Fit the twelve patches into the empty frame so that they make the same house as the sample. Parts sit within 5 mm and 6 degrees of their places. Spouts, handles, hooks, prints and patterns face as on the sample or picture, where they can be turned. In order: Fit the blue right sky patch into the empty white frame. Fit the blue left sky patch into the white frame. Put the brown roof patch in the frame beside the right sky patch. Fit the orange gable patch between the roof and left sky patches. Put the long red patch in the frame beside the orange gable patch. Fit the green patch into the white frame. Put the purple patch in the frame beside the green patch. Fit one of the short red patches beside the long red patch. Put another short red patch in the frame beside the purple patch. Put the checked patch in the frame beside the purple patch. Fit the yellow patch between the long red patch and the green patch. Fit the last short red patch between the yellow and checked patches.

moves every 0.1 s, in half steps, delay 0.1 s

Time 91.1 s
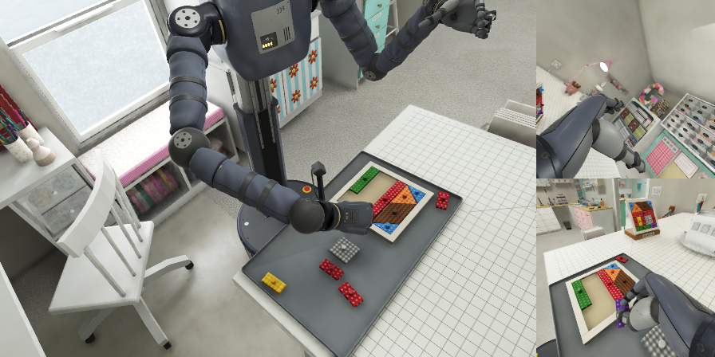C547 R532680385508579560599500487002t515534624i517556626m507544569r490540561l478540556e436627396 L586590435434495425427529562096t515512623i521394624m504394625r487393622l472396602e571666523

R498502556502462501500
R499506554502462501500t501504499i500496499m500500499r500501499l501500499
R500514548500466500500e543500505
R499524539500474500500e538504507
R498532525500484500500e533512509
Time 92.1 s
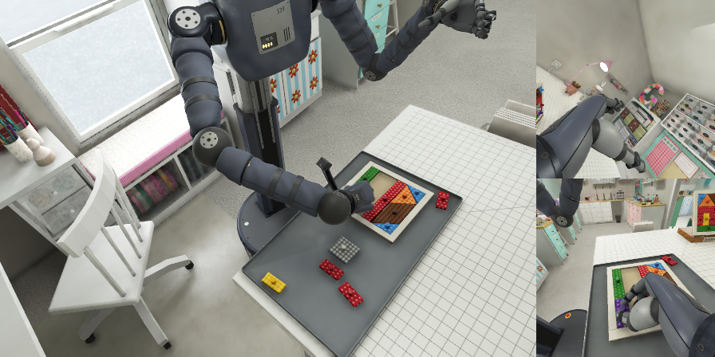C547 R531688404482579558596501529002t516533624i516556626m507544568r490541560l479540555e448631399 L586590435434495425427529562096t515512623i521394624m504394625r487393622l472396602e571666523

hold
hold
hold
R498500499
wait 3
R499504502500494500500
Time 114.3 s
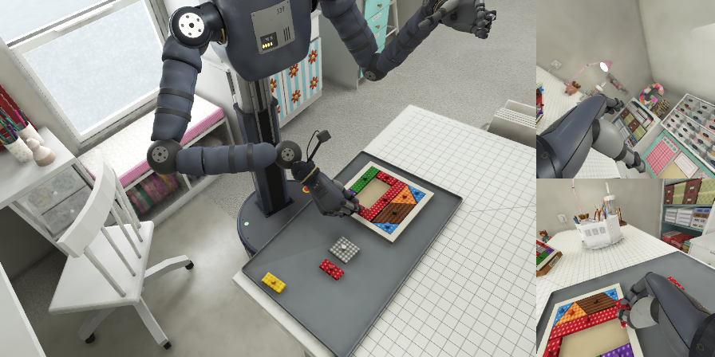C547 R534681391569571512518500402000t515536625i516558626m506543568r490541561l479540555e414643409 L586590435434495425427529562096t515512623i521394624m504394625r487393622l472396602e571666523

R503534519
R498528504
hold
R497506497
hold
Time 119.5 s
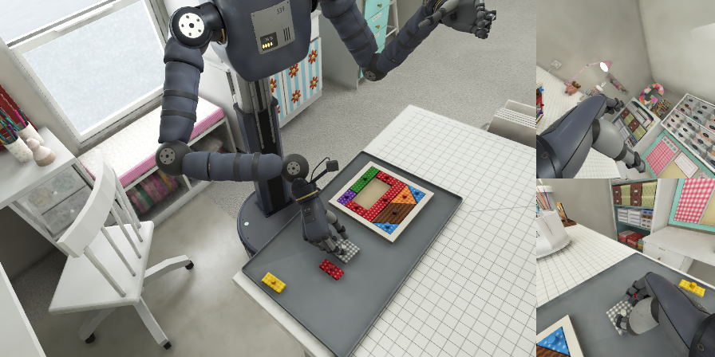C547 R522687364560579485475500403016t515525624i515569625m506543574r490540566l478539559e418645409 L586590435434495425427529562096t515512623i521394624m504394625r487393622l472396602e571666523

hold
R498514499499500502500t500505500i500496500
R498526499
R498524499t500505500i500496500
R498516499t500504500i500496500
R498508499t500504500i500496500
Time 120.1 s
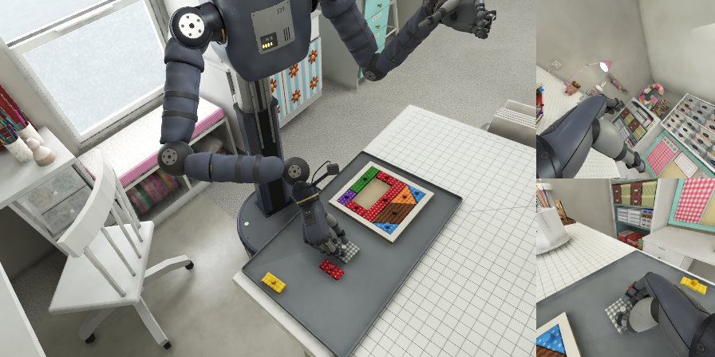C547 R522691364559579485475500403009t515530624i516565625m506543574r490540566l478539559e418646410 L586590435434495425427529562096t515512623i521394624m504394625r487393622l472396602e571666523

Rt500504500i500495500
R498504499t499504500i500495500
Rt499505500i500495500
Rt499505500i500495500
Rt499501499i500498499
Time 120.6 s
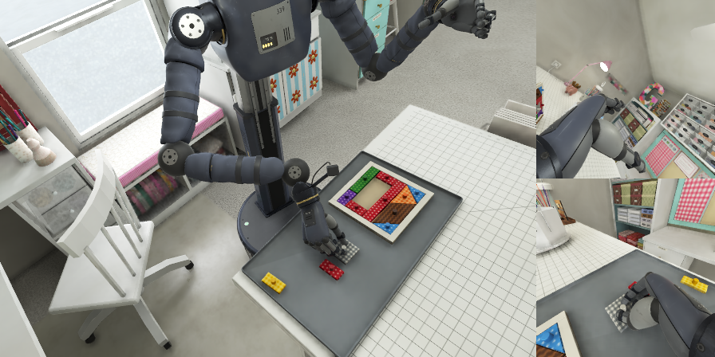C547 R522692364559579485475500403002t516535625i516559626m506543574r490540566l478539559e419647410 L586590435434495425427529562096t515512623i521394624m504394625r487393622l472396602e571666523

Rt500505498i501495498m500500499r500501499l501500499
Rm500500497r500500497l501501498
Ri501495499l501500497
Rm500500497r500500497
Rm500500497l500500498
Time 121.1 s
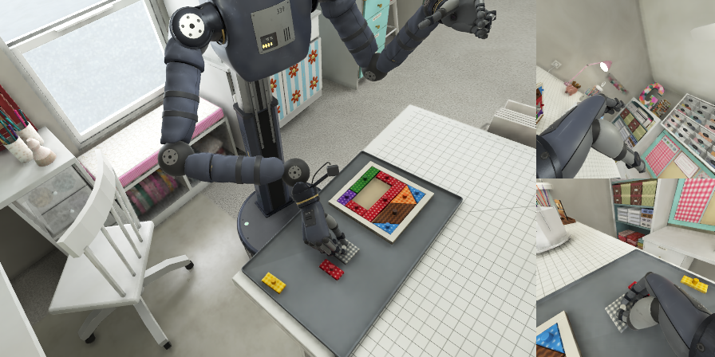C547 R522692364559579485475500403000t516536624i516558626m506544572r490540564l479540557e419647410 L586590435434495425427529562096t515512623i521394624m504394625r487393622l472396602e571666523

hold
R499500497r500501498l500501499
R498486499e510492491
R499468502
R509454519
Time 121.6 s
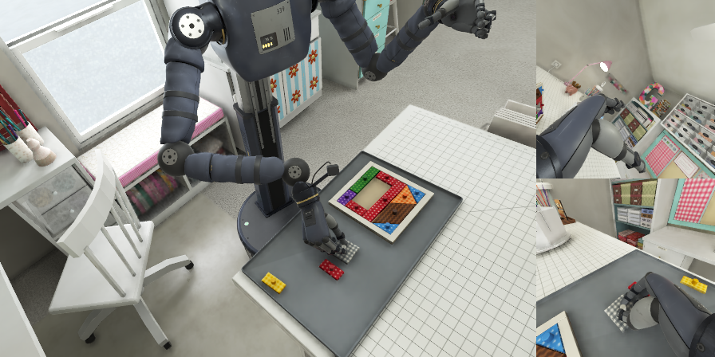C547 R522690364559579485475500403000t515536624i516558626m506544569r490541561l479540555e418646409 L586590435434495425427529562096t515512623i521394624m504394625r487393622l472396602e571666523

R522450540500498500500
R536464565
R546482582e557522509
R550496593500498500500e566526513
R551502591e572530519
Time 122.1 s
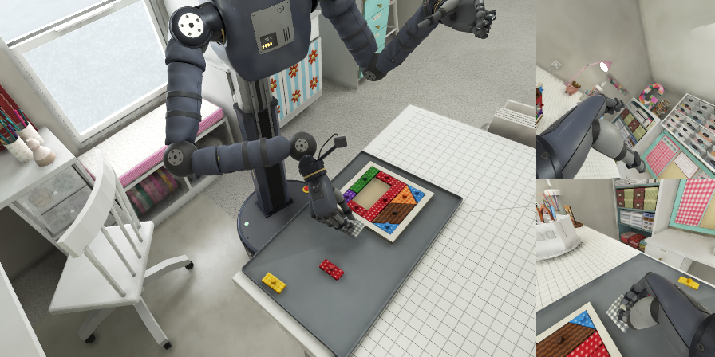C547 R529680378559579485476500403000t515536624i516558626m506544569r490541561l479540555e424647409 L586590435434495425427529562096t515512623i521394624m504394625r487393622l472396602e571666523

R546508587500498500500e572532526
R543510579e568528529
R534520564e557524528
R524528547500498500500e546520526
R511530524
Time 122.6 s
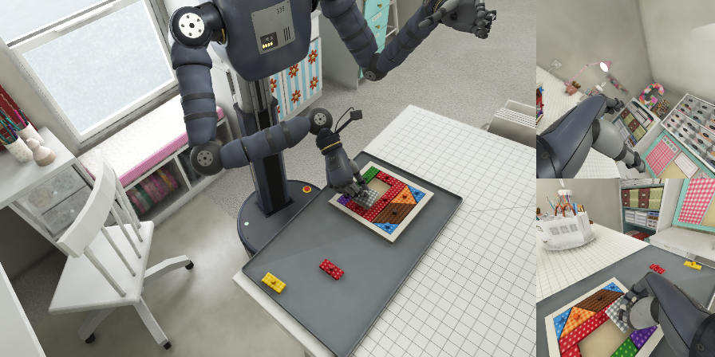C547 R541682400559579485477499403000t515536624i516558626m506544569r490541561l479540555e438654415 L586590435434495425427529562096t515512623i521394624m504394625r487393622l472396602e571666523

R501526507
R498516499t502505499m500500499
hold
hold
hold
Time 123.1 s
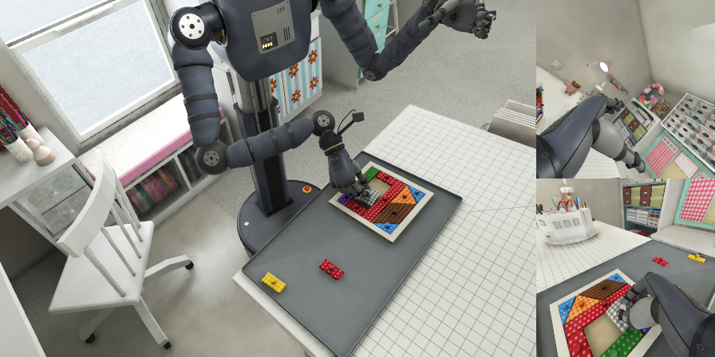C547 R543687404560579486478499402000t516536625i516558626m506544568r490541561l479540555e440656418 L586590435434495425427529562096t515512623i521394624m504394625r487393622l472396602e571666523

R496504498498504499500
R496506498496508498500
R498510499
R498512499
R498514499500502500500
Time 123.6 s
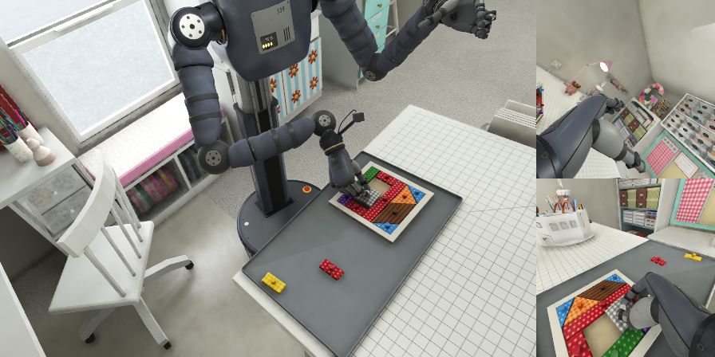C547 R543687404559578482475498403000t516536625i516558626m506544568r490541561l479540555e441657419 L586590435434495425427529562096t515512623i521394624m504394625r487393622l472396602e571666523

R498512499
R498510499
R497508497
R493508495
R490506492
